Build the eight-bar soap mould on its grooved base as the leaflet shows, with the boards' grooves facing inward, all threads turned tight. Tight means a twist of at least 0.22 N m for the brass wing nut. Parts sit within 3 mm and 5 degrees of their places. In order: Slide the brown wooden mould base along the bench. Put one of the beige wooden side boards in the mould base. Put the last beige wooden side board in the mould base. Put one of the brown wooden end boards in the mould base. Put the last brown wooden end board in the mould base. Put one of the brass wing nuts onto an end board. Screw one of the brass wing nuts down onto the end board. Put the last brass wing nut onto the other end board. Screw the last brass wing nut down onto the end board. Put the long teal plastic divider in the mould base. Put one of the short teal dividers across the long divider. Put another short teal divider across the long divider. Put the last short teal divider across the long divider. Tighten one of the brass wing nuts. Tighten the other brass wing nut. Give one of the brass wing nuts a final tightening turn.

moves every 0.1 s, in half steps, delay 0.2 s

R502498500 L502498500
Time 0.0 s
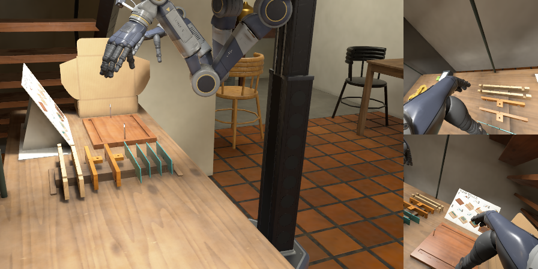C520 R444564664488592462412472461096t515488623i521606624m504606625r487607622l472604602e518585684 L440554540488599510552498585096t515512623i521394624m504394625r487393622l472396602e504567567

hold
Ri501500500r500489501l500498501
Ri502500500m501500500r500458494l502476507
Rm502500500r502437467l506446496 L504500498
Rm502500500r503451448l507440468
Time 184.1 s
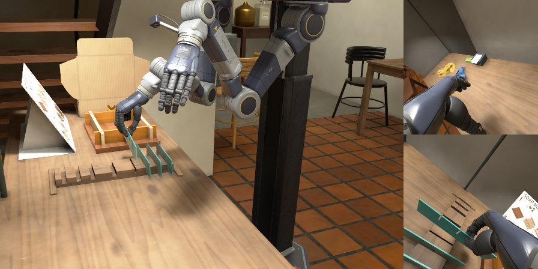C520 R440610564491599495408490462000t516541623i522553625m508552625r491541558l480538554e505595639 L482564490485599504517498599096t515512623i521394624m504394625r487393622l472396602e531576539

R471484616481498540500
R469486615486500529500
R465490615495500513500
R460492615503500499500
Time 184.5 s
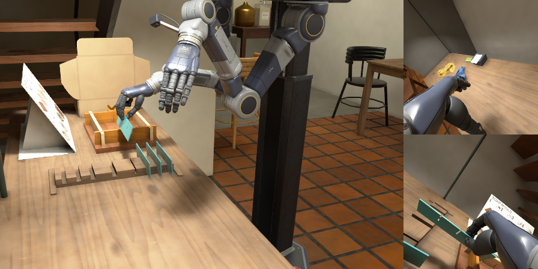C520 R433605588461590479417456466000t516541623i522553625m508552625r491541558l480538554e533591657 L482563490485599504517498599096t515512623i521394624m504394625r487393622l472396602e531576539

R458494614511500483500
R458496611515500472500
R461498602519498465500
R463500594523498462500
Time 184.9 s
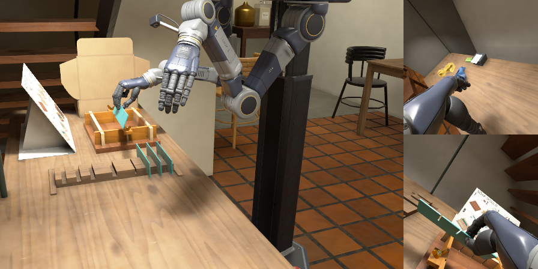C520 R425603613461590481417456465000t516541623i522553625m508552625r491541558l480538554e536590660 L482563490485599504517498599096t515512623i521394624m504394625r487393622l472396602e531576539

R468502583521500461500
R473506574519500465500
R481514556514500474500
R492526532509500487500
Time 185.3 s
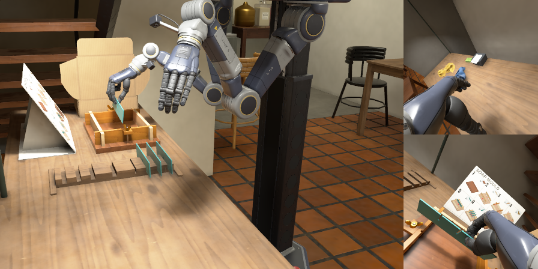C520 R417604634487599493410485460000t516541623i522553625m508552625r491541558l480538554e512595638 L482564490485599504517498599096t515512623i521394624m504394625r487393622l472396602e531576539

R500524513505502496500
R503510504
hold
hold
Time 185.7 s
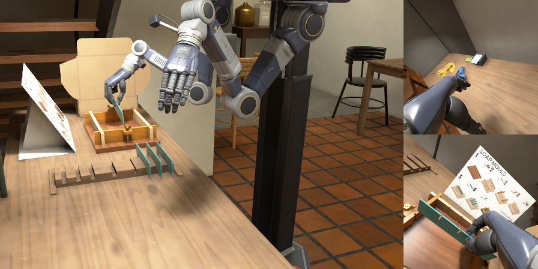C520 R415609642499600500409499459000t516541623i522553625m508552625r491541558l480538554e501594632 L482563490485599504517498599096t515512623i521394624m504394625r487393622l472396602e531576539

R502500501500498500500
R504502502498496504500
R505504503494494506500
R505504503493492508500
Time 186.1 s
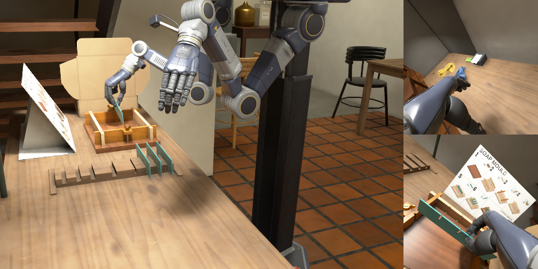C520 R415609642499600500409499459000t516541623i522553625m508552625r491541558l480538554e501594632 L482564490485599504517498599096t515512623i521394624m504394625r487393622l472396602e531576539

R505502503494494506500
R504502502496496503500
hold
hold
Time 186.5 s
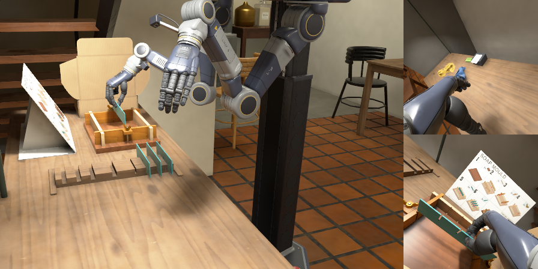C520 R416610642495600496411493455000t516541623i522553625m508552625r491541558l480538554e504594633 L482563490485599504517498599096t515512623i521394624m504394625r487393622l472396602e531576539

hold
R503502499
R504508497499500502500
R503510499
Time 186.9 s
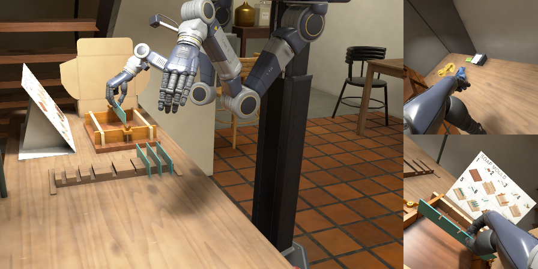C520 R415610642494600496411493454000t516541623i522553625m508552625r491541558l480538554e504594633 L482563490485599504517498599096t515512623i521394624m504394625r487393622l472396602e531576539

R502510501
R504508502
R503506499
R503504499
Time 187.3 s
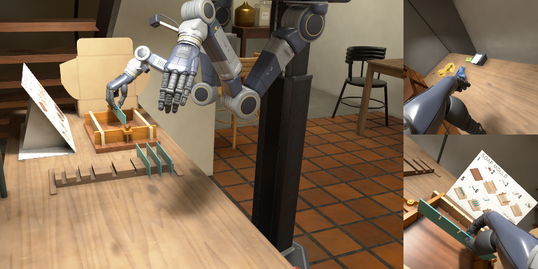C520 R416613642494600495412492454000t516541623i522553625m508552625r491541558l480538554e505595634 L482563490485599504517498599096t515512623i521394624m504394625r487393622l472396602e531576539

R503506499
hold
R502500501
hold
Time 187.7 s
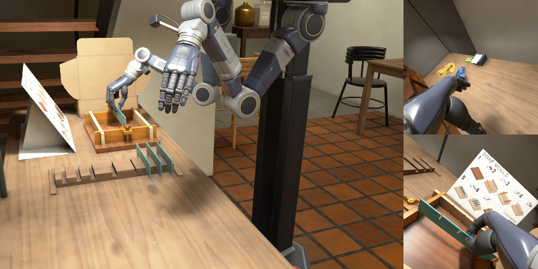C520 R416614642494600495412492454000t516541623i522553625m508552625r491541558l480538554e507595635 L482563490485599504517498599096t515512623i521394624m504394625r487393622l472396602e531576539

hold
R502506501
R502514501
R503520499
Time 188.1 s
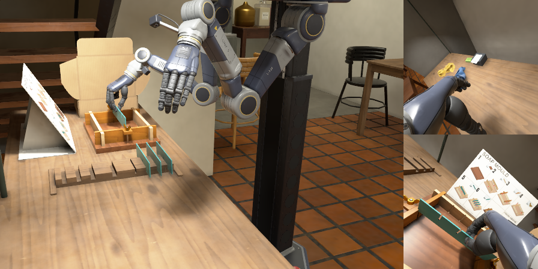C520 R416615642494600495412492454000t516541623i522553625m508552625r491541558l480538554e507595635 L482563490485599504517498599096t515512623i521394624m504394625r487393622l472396602e531576539

R503524499
R502526501
R502526501
R503520499
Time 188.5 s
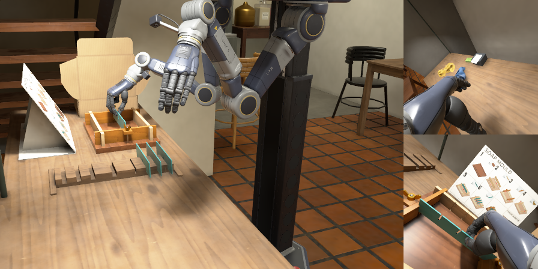C520 R416620642494600495412492454000t516541623i522553625m508552625r491541558l480538554e509595636 L482563490485599504517498599096t515512623i521394624m504394625r487393622l472396602e531576539

R503516499
R503510499
R503508499
hold
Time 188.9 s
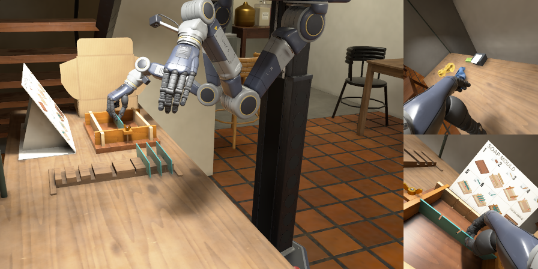C520 R416624642494600495412492454000t516541623i522553625m508552625r491541558l480538554e511595637 L482563490485599504517498599096t515512623i521394624m504394625r487393622l472396602e531576539

R502500501
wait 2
Rt501515494i499493497m498493496
Rt500499500i500499500m500499500
Rt500499500i500501500m500501500
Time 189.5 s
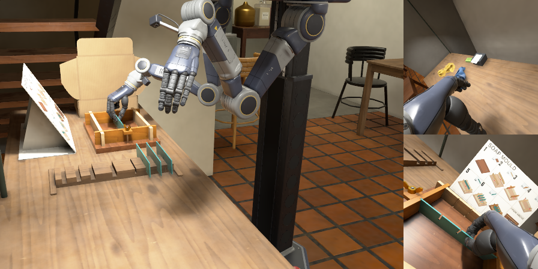C520 R416625642494600495412492454000t516541623i522553625m508552625r491541558l480538554e511595638 L482563490485599504517498599096t515512623i521394624m504394625r487393622l472396602e531576539

Rt500498500i500503500m501503500
Rt500497500i500504500m500504500
Rt500495500i500506500m500508500r500500502l500500501
Ri501504500m500506500l500500503
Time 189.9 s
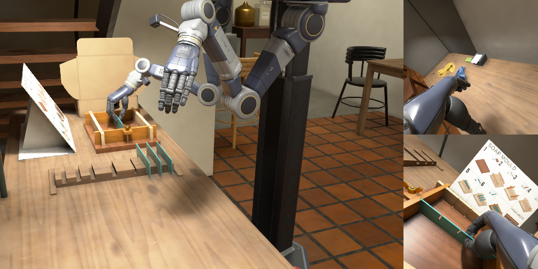C520 R416625642494600495412492454003t516538624i522556625m508555625r491541558l480538554e511595638 L482563490485599504517498599096t515512623i521394624m504394625r487393622l472396602e531576539

Rm499503500r499501504
R503486499i501501500r499500504l500500503
R503464499m498500500l500501503
R508448489499502502500t499499501m499500500r500500502l500500501
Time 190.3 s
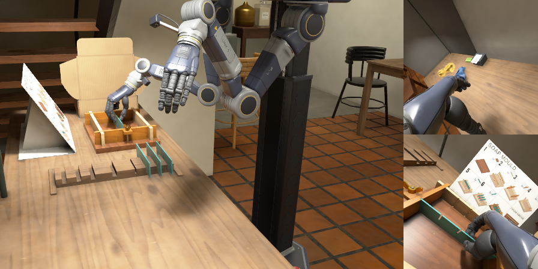C520 R416625642494600495412492454012t516533624i523560625m508561625r490541561l479538557e511595638 L482563490485599504517498599096t515512623i521394624m504394625r487393622l472396602e531576539

R518440467496502507500r500500502l500501501
R531452439492502514500r500500502
R543476417489502519500
R550494400489504521500
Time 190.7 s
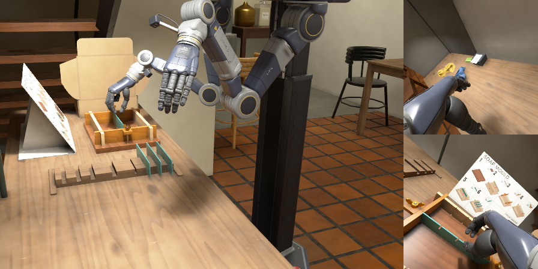C520 R418614637490599493411488455014t515532625i524561625m506561625r490541565l479539559e513595638 L481564490485599504517498599096t515512623i521394624m504394625r487393622l472396602e531576539

R553500394489504521500
R554498393489502517500
R552498392492502511500
R548498392496504503500
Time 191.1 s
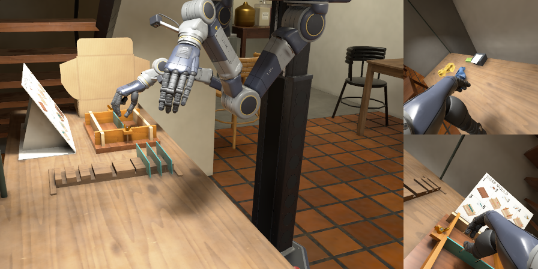C520 R428612615475596487413472459014t515532625i524561625m506561625r490541565l479539559e532591657 L482563490485599504517498599096t515512623i521394624m504394625r487393622l472396602e531576539

R548496392501504494500
R547496393505504487500
R545496392511504481500
R542496393514504474500
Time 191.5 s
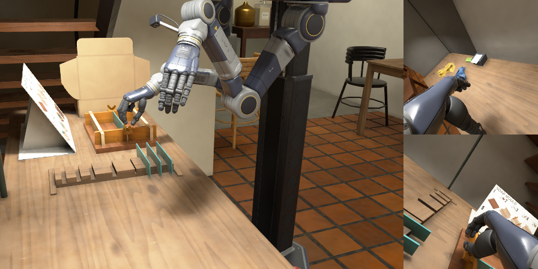C520 R438612591475596486412471461014t515532625i524561625m506561625r490541565l479539559e531591660 L482564490485599504517498599096t515512623i521394624m504394625r487393622l472396602e531576539

R543496391516502470500
R539502403514502471500
R531514426511502476500
R520526454508502486500
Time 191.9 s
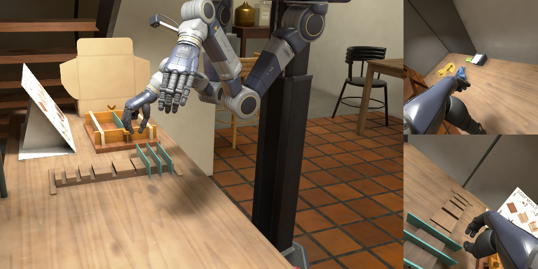C520 R448612567494600497408493462014t515532625i524561625m506561625r490541566l479539559e513595644 L482564490485599504517498599096t515512623i521394624m504394625r487393622l472396602e531576539

R511534479
R504528497499500497500
R503514504
hold
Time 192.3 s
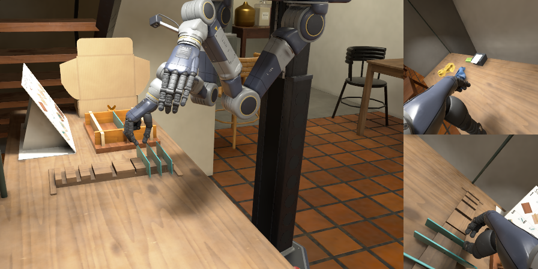C520 R452618558503600502407503463014t515532625i524561625m506561625r490541566l479539559e505594634 L482564490485599504517498599096t515512623i521394624m504394625r487393622l472396602e531576539

hold
hold
R502506501
R502514501
R502520501
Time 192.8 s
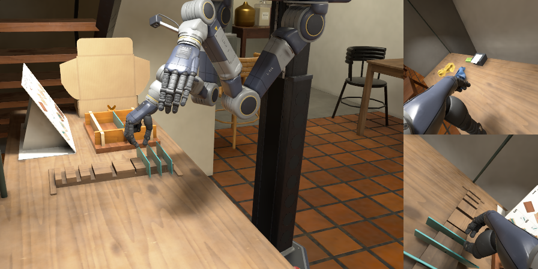C520 R452619559503600501407504463014t515532625i524561625m506561625r490541566l479539559e506595635 L482564490485599504517498599096t515512623i521394624m504394625r487393622l472396602e531576539

R502522501501500503500
R502522501
R504520502
R501514503
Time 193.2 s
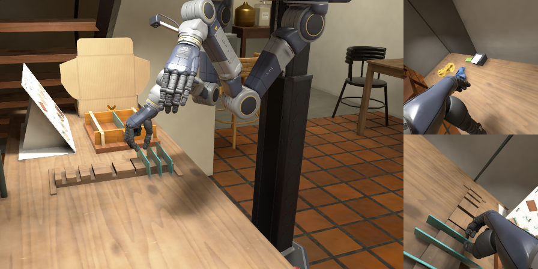C520 R452623559502600501407503463014t515532625i524561625m506561625r490541566l479539559e506595636 L482563490485599504517498599096t515512623i521394624m504394625r487393622l472396602e531576539

R501510503
hold
hold
hold
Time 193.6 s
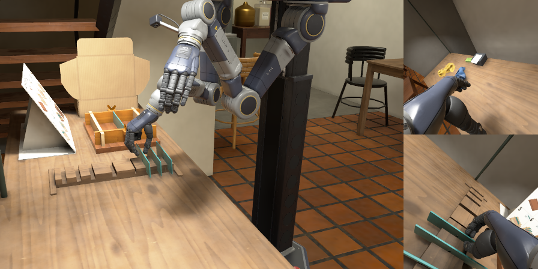C520 R452627559502600502407503463014t515532625i524561625m506561625r490541566l479539559e507595637 L482563490485599504517498599096t515512623i521394624m504394625r487393622l472396602e531576539

Rt500506500i500496500m500495500
hold
Rt500506500i500495500m500495500
Rt500506500i500495500m500495500
Rt500505500i500495500m500495500
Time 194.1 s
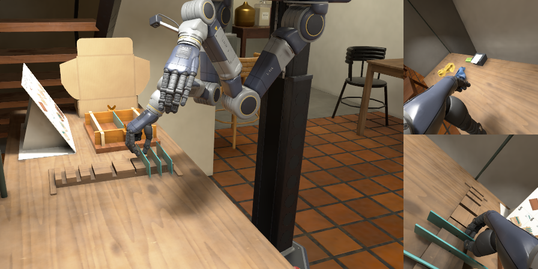C520 R452627559502600502407503463006t515536625i524558625m506557625r490541566l479539559e507595637 L482564490485599504517498599096t515512623i521394624m504394625r487393622l472396602e531576539

Rt500502500i500495500m500499500
Rt501509497i499498499m499497498
Rt502517493i498495497m499494496r500500497l500500497
Rt502522491i498492496m499491495l501500497
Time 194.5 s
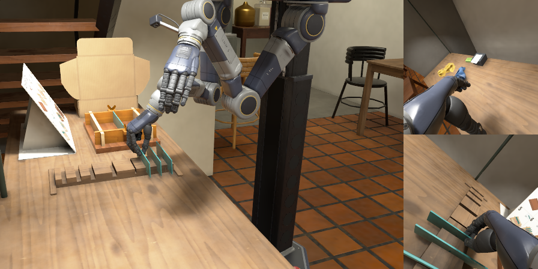C520 R452627559502600502407503463000t515539626i524554626m507554626r490541566l479539559e507595637 L482563490485599504517498599096t515512623i521394624m504394625r487393622l472396602e531576539

Rt502519492r500500497
Rr500500497l501501498
Rl501501498
Rr500500497l500500498
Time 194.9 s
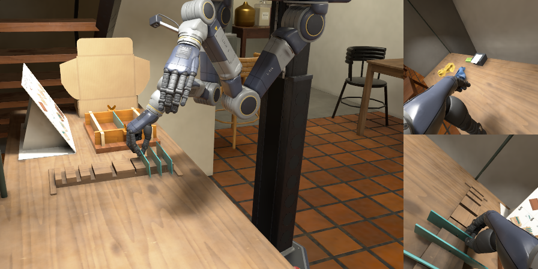C520 R452627559502600502407503463000t515541624i524554625m506554625r490541563l479539557e507595637 L482564490485599504517498599096t515512623i521394624m504394625r487393622l472396602e531576539

Rl500500498
Rr500501497l500500498
Rl501498500
hold
hold
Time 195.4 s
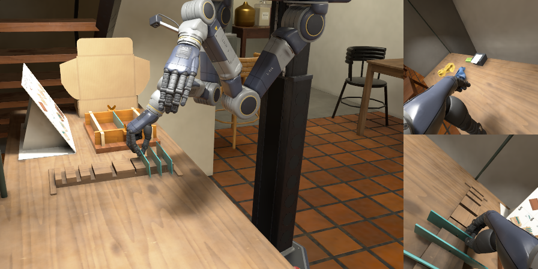C520 R452627559502600502407503463000t515541624i524554625m506554625r490541558l479540553e507595637 L482563490485599504517498599096t515512623i521394624m504394625r487393622l472396602e531576539

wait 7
R500476500
R501450503
R497428514495504504500
R493420530489512508500
